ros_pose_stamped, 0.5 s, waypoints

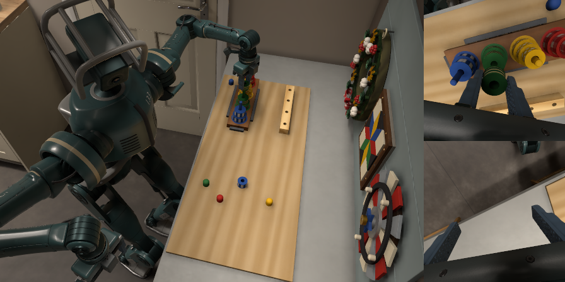R 291 -389 240, 0 0 -100, 0 100 0, 110. L 268 482 159, 0 0 -100, 22 98 0, 35. Base. Camera 660 -532 1121, -30 56 -78, 88 48 0
right_pose: {position: {x: 0.2913, y: -0.3893, z: 0.2397}, orientation: {x: 0.000, y: -1.000, z: 0.000, w: 0.000}}
right_gripper: {position: 0.1100}
left_pose: {position: {x: 0.2682, y: 0.4817, z: 0.1595}, orientation: {x: -0.109, y: -0.994, z: 0.000, w: 0.001}}
left_gripper: {position: 0.0349}
base: {forward: 0.0000, left: 0.0000, turn_left: 0.000}

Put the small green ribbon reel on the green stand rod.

right_pose: {position: {x: 0.2912, y: -0.3893, z: 0.2397}, orientation: {x: 0.000, y: -1.000, z: 0.000, w: 0.000}}
left_pose: {position: {x: 0.2675, y: 0.4814, z: 0.1256}, orientation: {x: -0.109, y: -0.994, z: 0.000, w: 0.001}}
left_gripper: {position: 0.0003}
